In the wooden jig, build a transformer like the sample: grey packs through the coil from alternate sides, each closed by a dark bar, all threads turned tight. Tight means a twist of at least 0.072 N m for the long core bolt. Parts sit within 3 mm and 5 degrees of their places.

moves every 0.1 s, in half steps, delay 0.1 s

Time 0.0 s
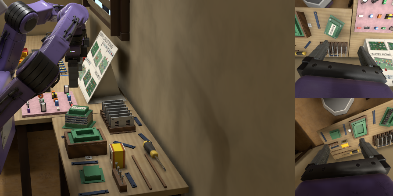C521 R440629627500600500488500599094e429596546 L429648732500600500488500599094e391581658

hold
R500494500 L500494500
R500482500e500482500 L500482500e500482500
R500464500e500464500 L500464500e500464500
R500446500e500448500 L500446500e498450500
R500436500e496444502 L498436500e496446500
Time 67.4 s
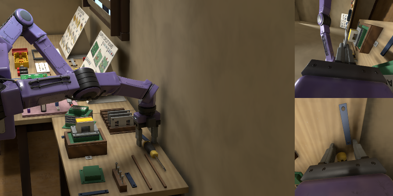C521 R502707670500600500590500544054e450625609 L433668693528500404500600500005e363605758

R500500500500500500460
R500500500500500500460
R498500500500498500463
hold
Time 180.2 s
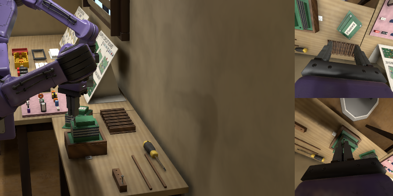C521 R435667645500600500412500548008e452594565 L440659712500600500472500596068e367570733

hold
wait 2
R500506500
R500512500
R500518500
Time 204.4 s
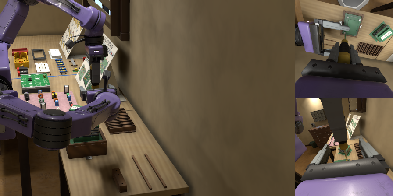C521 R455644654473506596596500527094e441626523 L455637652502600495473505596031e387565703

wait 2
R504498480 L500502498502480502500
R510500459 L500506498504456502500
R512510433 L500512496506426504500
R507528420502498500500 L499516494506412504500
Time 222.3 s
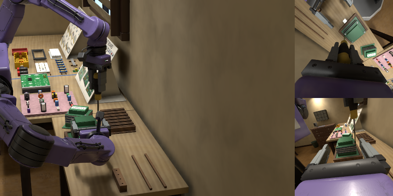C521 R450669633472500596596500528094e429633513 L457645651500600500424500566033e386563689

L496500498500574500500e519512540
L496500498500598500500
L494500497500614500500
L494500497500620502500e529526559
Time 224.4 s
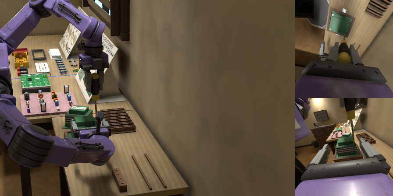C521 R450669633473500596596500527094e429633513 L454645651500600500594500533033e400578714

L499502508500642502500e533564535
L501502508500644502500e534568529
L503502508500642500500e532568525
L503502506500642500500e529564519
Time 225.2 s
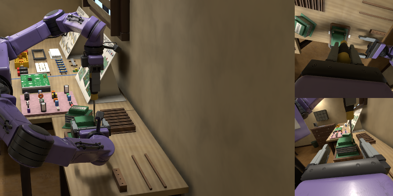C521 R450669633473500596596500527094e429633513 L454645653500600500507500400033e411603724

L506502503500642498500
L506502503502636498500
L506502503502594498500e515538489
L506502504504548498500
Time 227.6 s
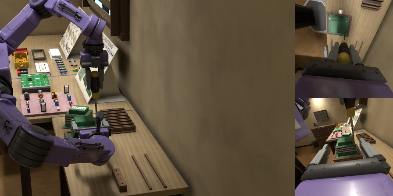C521 R450669633472500596596500528094e429633513 L454643651500600500590500545033e398576713

L506498499500354500500
L506498499500354500500
L506500501500354500500e465460439
L506500501500354500500
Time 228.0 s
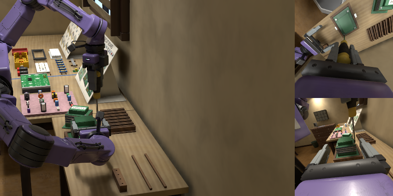C521 R450669633472500596596500528094e429633513 L455643651500600500521500598033e392568702

L506500503500354500500e467470437
L506500504500354500500
L504502504500362500500
L504508504500402500500
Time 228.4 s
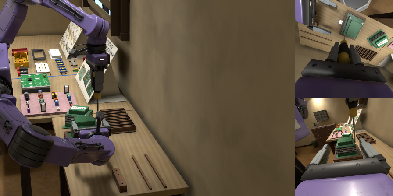C521 R450669633472500596596500528094e429633513 L456643651499600500438500578033e386563691

L502512502
L500512502
L500506502500502500500
L498502500500520500500e507504515
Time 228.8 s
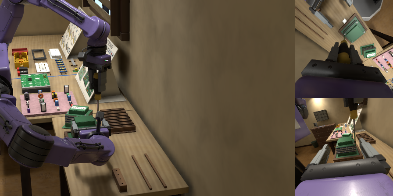C521 R450669633472500596596500528094e429633513 L457645652500600499423500563033e385563687

L498502500502544500500
L498504498502576500500
L496504498500600500500
L494504497500614500500e529520559
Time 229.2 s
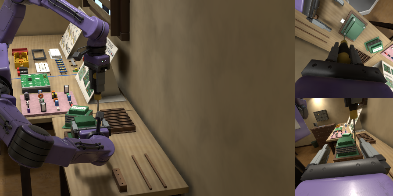C521 R450669633473500596596500527094e429633513 L456645651500600501452500588033e388564692

L494502497498620502500
L494502499498622502500
L496502500498622502500
L494502499498622502500e531538555
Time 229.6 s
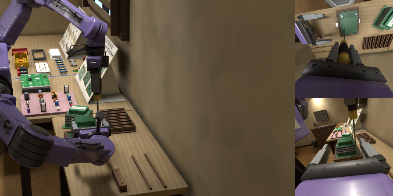C521 R450669633473500596596500527094e429633513 L455645651501600501522499597033e392568702

L494502499500616502500
L496502500498580502500
L496502500498542504500
hold
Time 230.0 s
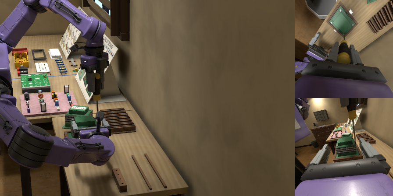C521 R450669633473500596596500527094e429633513 L455645651501600500569499573033e396573709

hold
hold
L496492498
L496486498498492504500
L496484498498454502500e489484485
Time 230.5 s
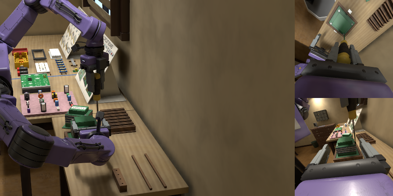C521 R450669633473500596596500527094e429633513 L455644651501600500570499572033e396573709

L498490498500410502500e479472466
L502496498502378500500e472464449
L504498498500366500500
L506498501500364500500
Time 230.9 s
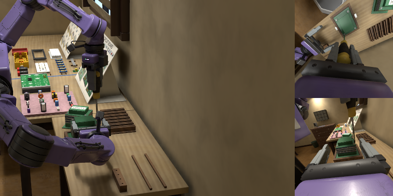C521 R450669633472500596596500528094e429633513 L455643651500600500523500597033e391567701

L506500503500364500500
L506500504500366500500e469478437
L504504504500372500500
L502508504500410498500
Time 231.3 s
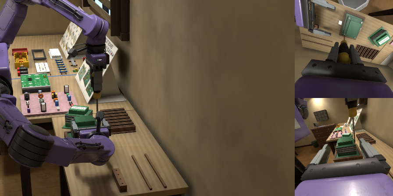C521 R450669633472500596596500528094e429633513 L456643651499600500444500583033e386563690

L500514504
L500514502
L502514502502502500500
L502514502502522502500
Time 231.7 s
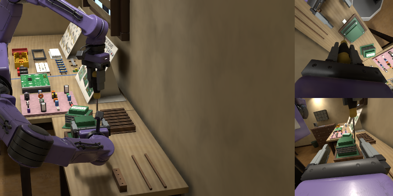C521 R449669633472500596596499528094e429633513 L456643651501600499422501563033e384562687

L502514500502544502500
L500514500500576500500e523514540
L498514500500602500500e527518555
L496514500500618500500e533522561
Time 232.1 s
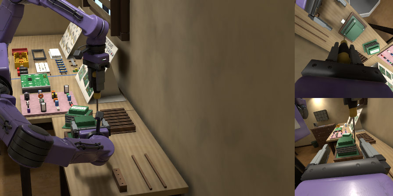C521 R450669633473500596596500527094e429633513 L456643651500600500444500583033e387564692

L496514500500622502500e535526561
L496514500500624502500e535530559
L494514499500624504500e535536557
L494514501500624504500e535540555
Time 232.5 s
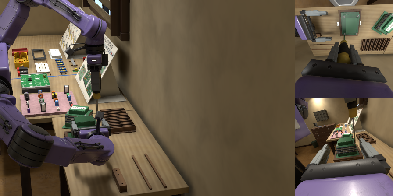C521 R450669633473500596596500527094e429633513 L455643650501600500512499599033e392568702

L494514503500618504500e534540551
L496514504500584504500e527530536
hold
L500514502500516504500
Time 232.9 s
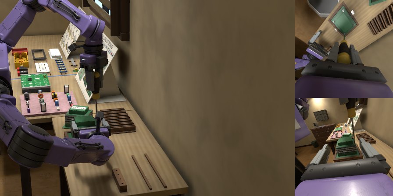C521 R450669633473500596596500527094e429633513 L454643651501600500567499575033e395572709

hold
hold
L498506502
L498498502500494502500
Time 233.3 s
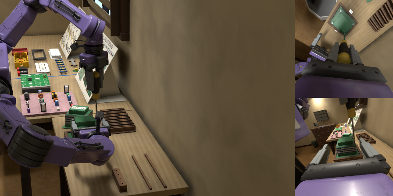C521 R450669633473500596596500527094e429633513 L454643651501600500569499572033e396572709

L500496500500456502500
L500496496500412502500
L504496496500380500500e472466447
L504498498500370500500
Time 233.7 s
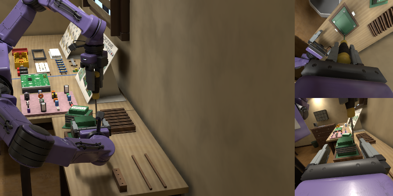C521 R450669633472500596596500528094e429633513 L454643650500600500542500591033e392568703

L506498501500366500500
L506500504500366500500e469474439
L506500504500364500500
L504504504500372500500
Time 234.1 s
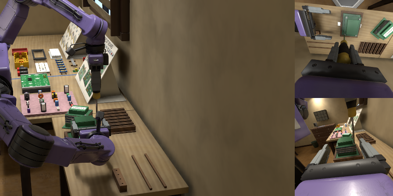C521 R450669633472500596596500528094e429633513 L455643651500600500462500593033e387563693

L502508502500410500500
L500514502
hold
L500514502500502500500
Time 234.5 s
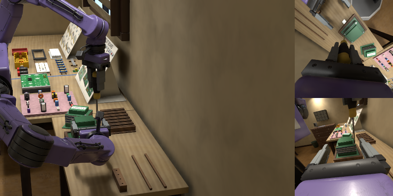C521 R450669633472500596596500528094e429633513 L456643651500600500423500563033e384562687

L502514500500520500500
L500514500502544500500
L500514498502576500500e523514540
L498514498500602500500
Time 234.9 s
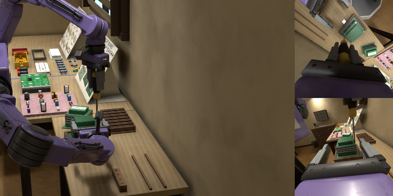C521 R450669633473500596596500527094e429633513 L456643651500600500432500574033e386563689

L498514500500618502500
L496514500498622502500
L496514500498624502500
L496514500500624502500e537534561
